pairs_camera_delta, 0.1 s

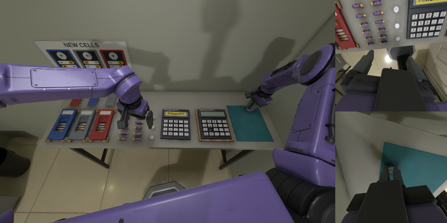R 481 -21 775, 0 56 83, 39 76 -52, 15. L -117 40 538, 0 56 83, 95 26 -18, 94. Base. Camera 649, 0 -56 -83

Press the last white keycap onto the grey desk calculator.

R: position x=+0 y=-4 z=-6 grip=-15 | L: position x=+0 y=+0 z=+0
